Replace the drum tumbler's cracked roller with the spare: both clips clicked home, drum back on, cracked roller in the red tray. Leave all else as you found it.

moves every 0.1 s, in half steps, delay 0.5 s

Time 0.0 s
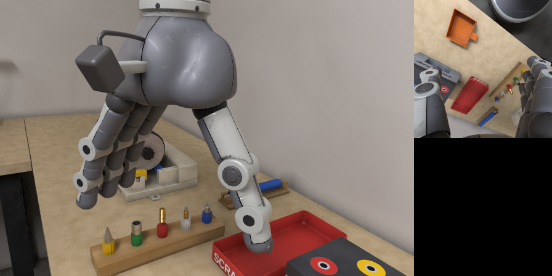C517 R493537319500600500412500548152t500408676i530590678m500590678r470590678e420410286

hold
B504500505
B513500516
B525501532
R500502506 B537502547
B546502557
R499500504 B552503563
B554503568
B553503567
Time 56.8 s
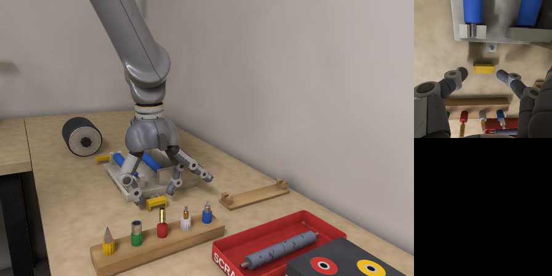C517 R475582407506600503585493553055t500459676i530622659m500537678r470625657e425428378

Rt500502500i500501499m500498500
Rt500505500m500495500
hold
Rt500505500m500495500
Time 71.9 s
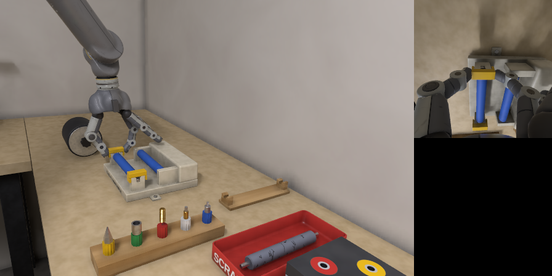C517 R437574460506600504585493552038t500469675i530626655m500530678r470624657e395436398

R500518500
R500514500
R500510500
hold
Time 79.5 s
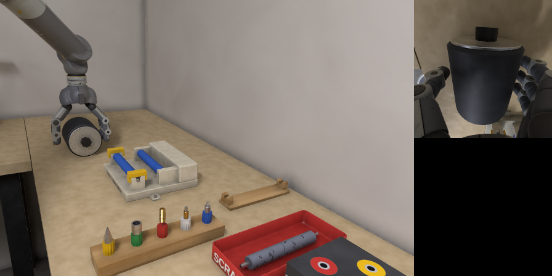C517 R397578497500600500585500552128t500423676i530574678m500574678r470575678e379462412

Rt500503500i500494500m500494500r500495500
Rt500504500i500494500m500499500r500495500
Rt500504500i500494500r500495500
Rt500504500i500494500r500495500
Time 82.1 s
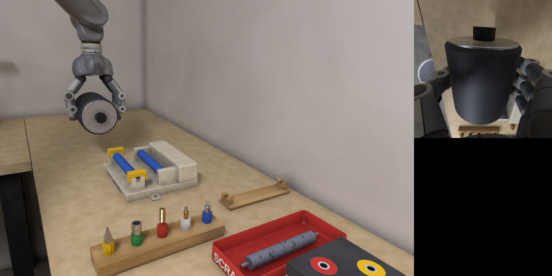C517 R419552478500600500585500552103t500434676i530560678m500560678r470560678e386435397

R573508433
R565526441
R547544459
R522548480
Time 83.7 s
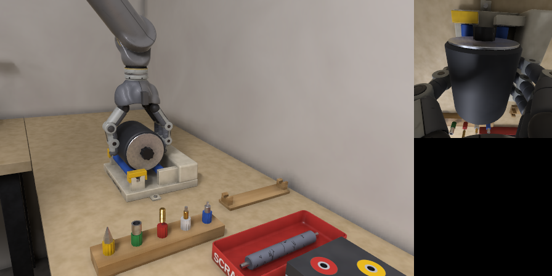C517 R457565444500600500585500552103t500434676i530560678m500560678r470560678e407431390

Rt500489500i500515500m500515500r500515500
hold
Ri500507500m500507500r500507500
Rt500498500
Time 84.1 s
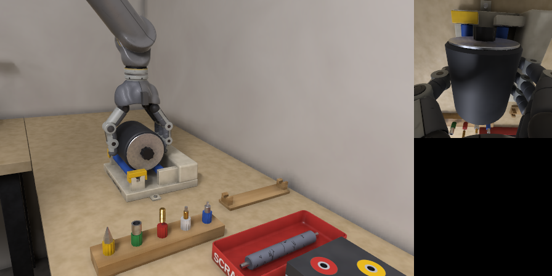C517 R457566445500600500585500552107t500432676i530563678m500563678r470563678e407431390

Ri500499500m500499500
hold
R500490500
R500474500
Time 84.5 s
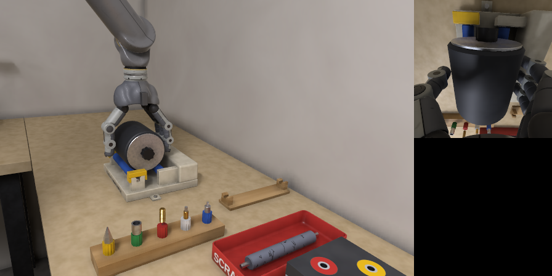C517 R457566444500600500585500552125t500425676i530573678m500573678r470573679e407431390

R500450498
R500428498
R500414500
R502406500
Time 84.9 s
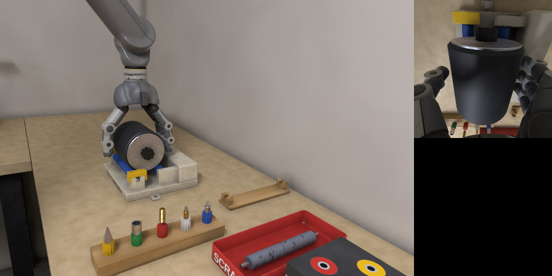C517 R457566444500600500585500552132t500422676i530577678m500577678r470577679e407431390

R500412500
R500424500
R500448500
R500478500
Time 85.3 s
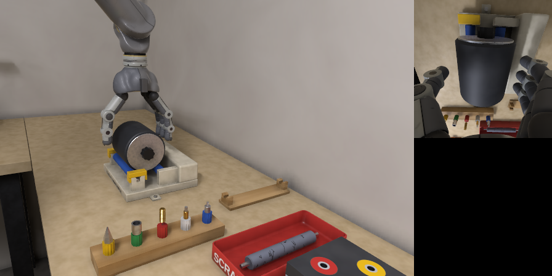C517 R457555444500600500585499552132t500421676i530577678m500577678r470577679e404426386

R500498500
hold
hold
hold
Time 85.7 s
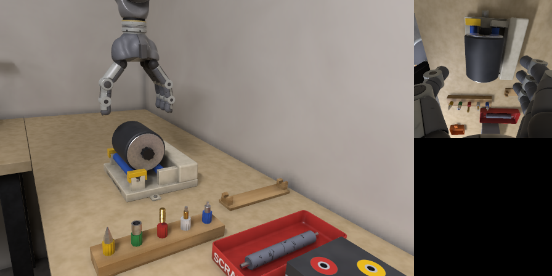C517 R457536444501600500585499552132t500421676i530577678m500577678r470577679e401418378

hold
hold
hold
hold
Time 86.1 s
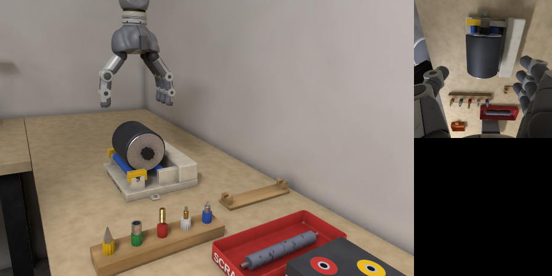C517 R457533444500600500585500552132t500421676i530577678m500577678r470577679e401418377

hold
hold
hold
hold
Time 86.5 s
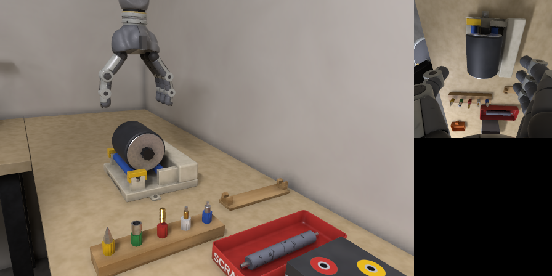C517 R457533444500600500585500552132t500421676i530577678m500577678r470577679e401418377

hold
hold
hold
hold
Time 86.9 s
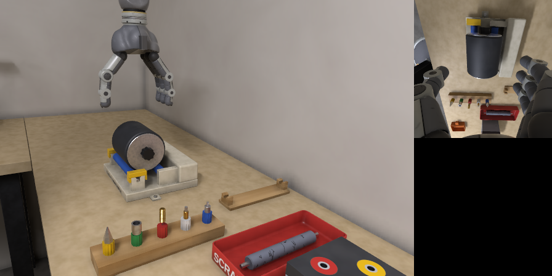C517 R457533444500600500585500552132t500421676i530577678m500577678r470577679e401418377

done
